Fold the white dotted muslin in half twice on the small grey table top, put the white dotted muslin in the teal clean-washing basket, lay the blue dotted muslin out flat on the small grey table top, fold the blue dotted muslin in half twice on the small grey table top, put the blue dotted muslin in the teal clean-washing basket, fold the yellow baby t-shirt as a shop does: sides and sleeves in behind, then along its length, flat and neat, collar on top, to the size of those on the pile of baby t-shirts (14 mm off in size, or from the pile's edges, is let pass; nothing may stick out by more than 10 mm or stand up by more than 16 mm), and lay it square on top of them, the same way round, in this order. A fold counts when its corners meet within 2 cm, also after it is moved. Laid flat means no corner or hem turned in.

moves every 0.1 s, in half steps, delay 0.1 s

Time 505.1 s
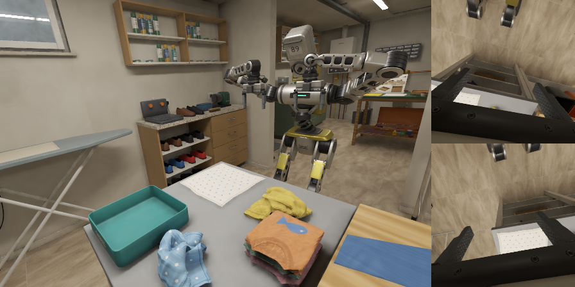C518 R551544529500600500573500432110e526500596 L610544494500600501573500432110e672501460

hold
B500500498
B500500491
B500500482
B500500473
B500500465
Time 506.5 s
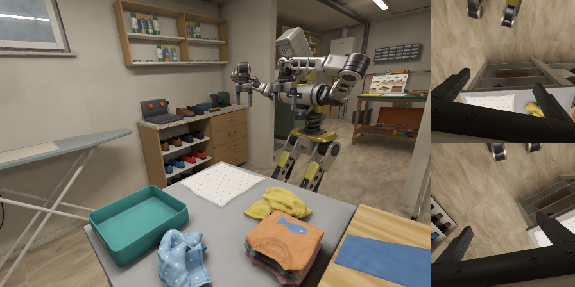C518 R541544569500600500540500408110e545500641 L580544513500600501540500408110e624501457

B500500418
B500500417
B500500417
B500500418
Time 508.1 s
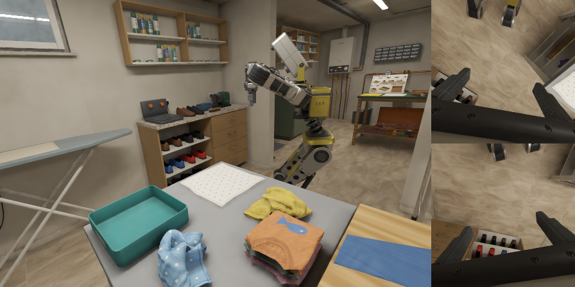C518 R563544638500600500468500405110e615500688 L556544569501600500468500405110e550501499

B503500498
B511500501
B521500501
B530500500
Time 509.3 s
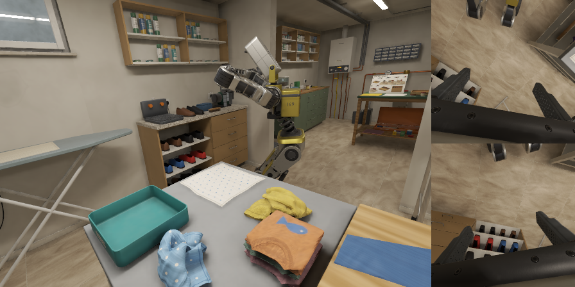C518 R518544654500600500467500405110e566500705 L511544585500600500468500405110e501501516

B570500500
B568500500
B565500500
B561500500
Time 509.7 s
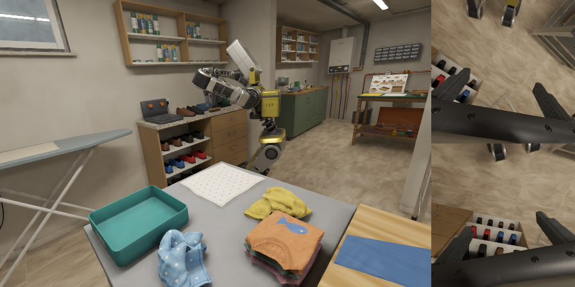C518 R490544664500600500467500405110e538500714 L482544595501600500468500405110e473501525

B557500500
B551500500
B543500500
B535500500
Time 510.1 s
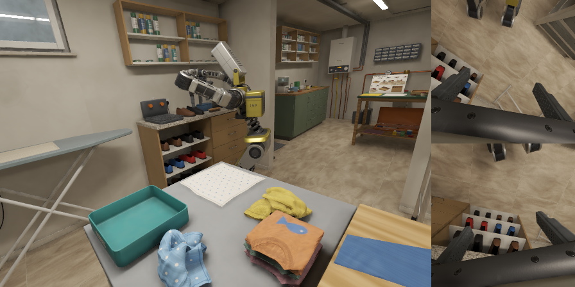C518 R467544671500600500467500405110e517500722 L459544603501600500468500405110e452501533

B527500500
B518500500
B508500500
B506500504
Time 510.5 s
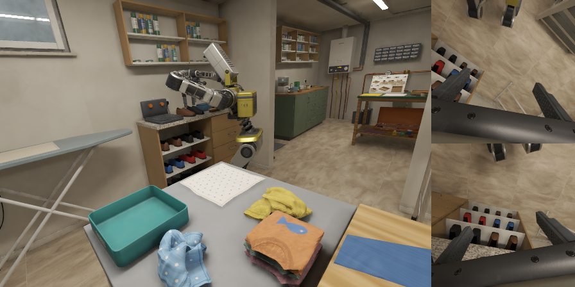C518 R457544675500600500467500405110e509500725 L449545607501600500468500405110e444501535

B513500516
B525501531
R494502498 L494502498 B537501545
B546502557
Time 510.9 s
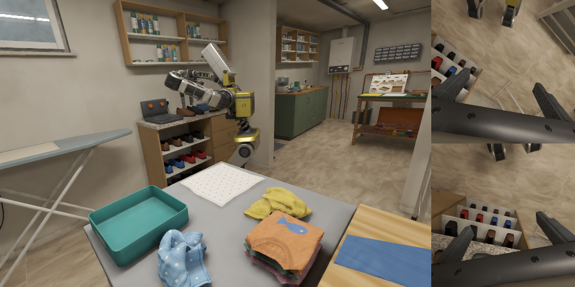C518 R447544672500600500473500404110e490500725 L444544603500600500474500404110e441501531

B553503565
B558504571
R498502498 B559504573
B558504572
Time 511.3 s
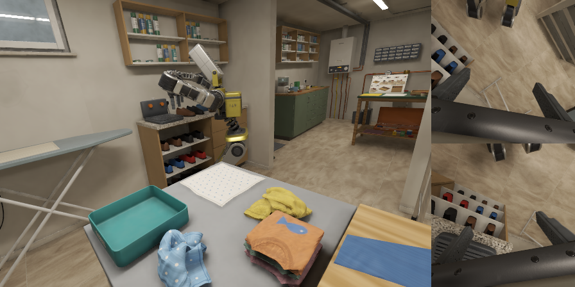C518 R414544658500600500493500400110e444500718 L424544590500600500493500400110e436501518

B554503567
R500498500 B548503560
B540502550
B530501538
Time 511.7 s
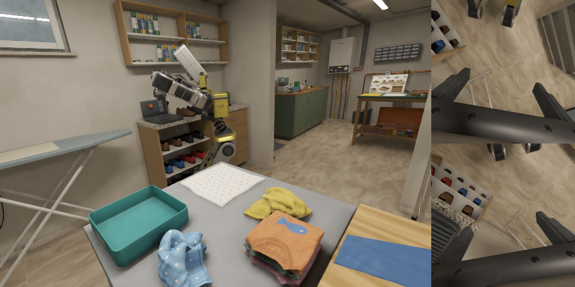C518 R384544639500600500512500401110e405500705 L408544574500600501513501401110e434501507

B518501523
R504500504 B507500509
L502500502
hold
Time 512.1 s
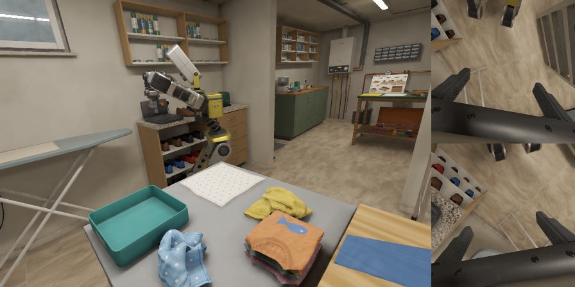C518 R377544632500600500519500402110e397500701 L404544569500600501519501402110e434501504

hold
hold
hold
hold
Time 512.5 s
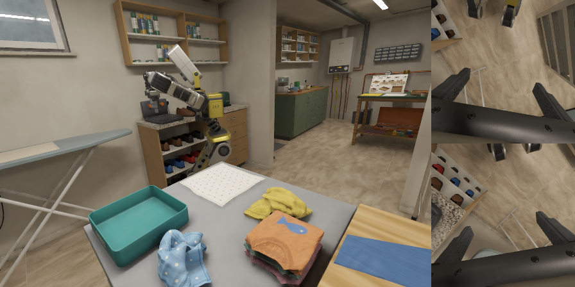C518 R377544633500600500518500402110e397500701 L404544569500600500518500402110e434501505

B501500504
B505500513
B510500526
B514501539
B518501551
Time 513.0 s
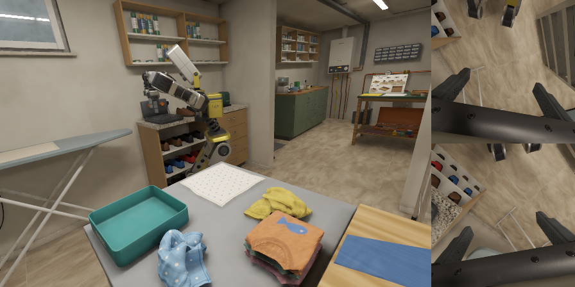C518 R374544627500600500523500403110e387500695 L404544565500600500524500403110e438501501

R500500496 L502500498 B522501561
B525501568
B526502573
B527502576
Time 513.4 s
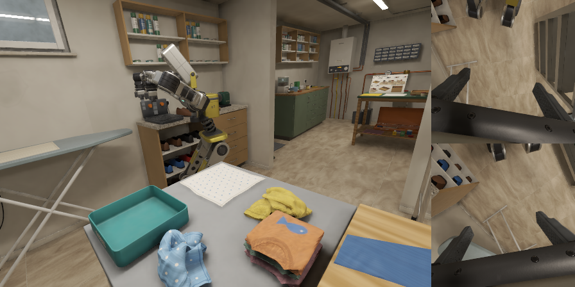C518 R364544604500600500541500409110e363500672 L405545550500600501541500409110e451501493

B527502576
B527502574
B525502569
B522501562
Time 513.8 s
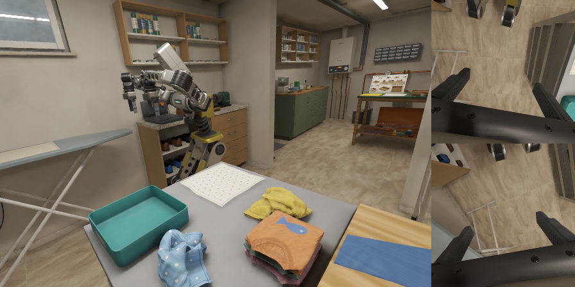C518 R358544576500600500561500420110e342500642 L410544532500600501561501421110e468501487

B519501554
B515501543
R500500502 B511500531
B506500518
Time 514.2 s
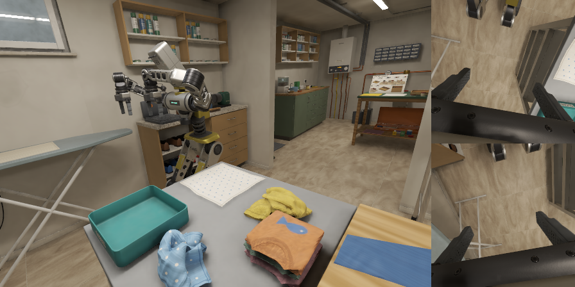C518 R358544556500600500572500430110e333500623 L416545520500600501572501431110e479501485

B504500506
L498500500 B510500500
L498500500 B522500499
R496502498 B535500500
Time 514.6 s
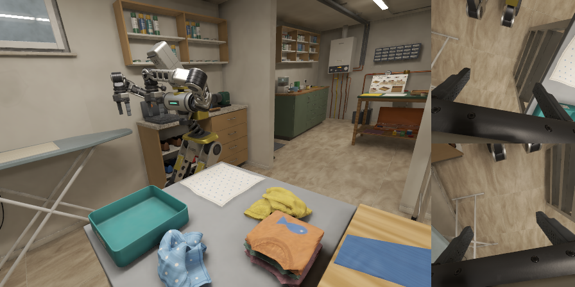C518 R356544553500600500573500432110e330500618 L415544518500600500573500432110e476501482

B546500500
B555500501
B561500501
B564500500
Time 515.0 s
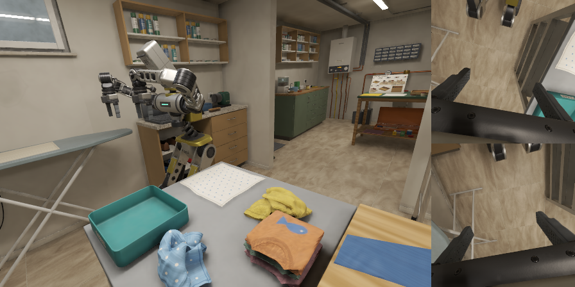C518 R342544537500600500573500432110e314500602 L401544503500600500573500432110e461501466

B563500500
B560500500
B554500500
B545500500
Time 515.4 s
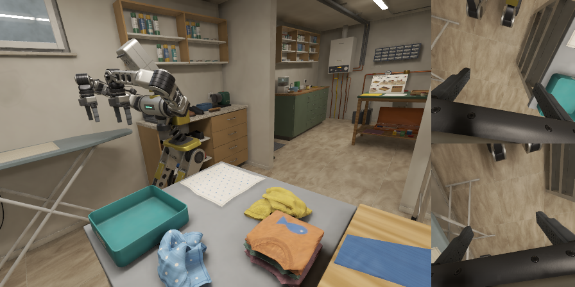C518 R323544518500600500573500432110e297500582 L383545483500600501573500432110e443501446

B535500501
B523500501
hold
B501500503
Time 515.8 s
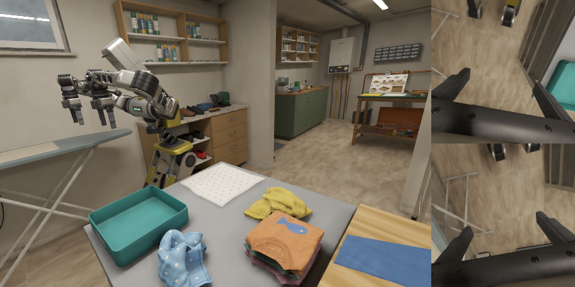C518 R314544507500600500573500432110e289500574 L373545472500600501574500432110e436501438

B501500511
B504500521
B506500530
R502500498 B508500538
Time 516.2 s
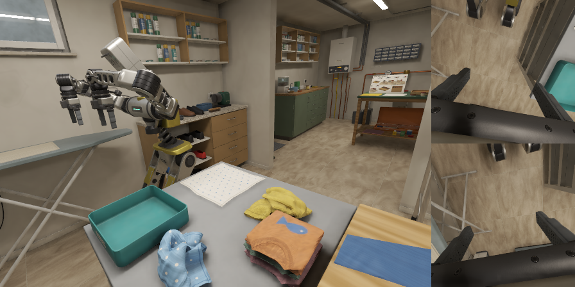C518 R316544503500600500576500435110e287500567 L376545471500600501576500435110e442501440

L502500500 B509500546
B511501554
B512501561
B513501566
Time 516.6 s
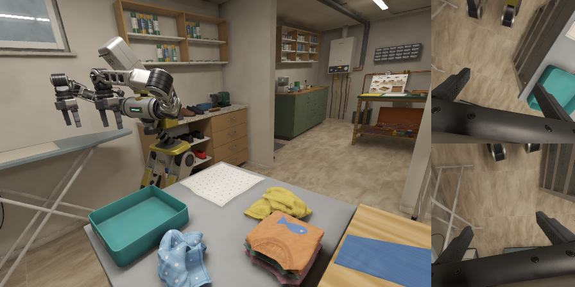C518 R322544487500600500585500447110e284500545 L386545464500600500585500447110e456501443

B513501571
B514501576
L502500500 B515501579
B515501581
